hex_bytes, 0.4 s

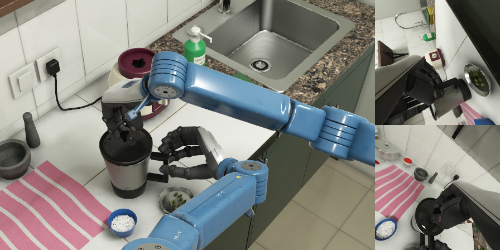R -132 1021 983, 0 100 -2, -77 1 63, 16, tips 21 47 177, 30 85 178, 6 85 178, -18 80 173, -39 83 155. L -21 1105 966, -90 41 16, -18 -1 -98, 18, tips 21 -47 176, 30 -86 178, 6 -86 177, -18 -82 173, -39 -85 155. Camera 1226, 2 71 71, 100 -3 0

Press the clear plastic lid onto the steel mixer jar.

7ED7FC8CD800800800FDF8008008008008008008008008008008008008008008007FF7FD7F7800800800FAA800800800800800800800800800800800800800800800
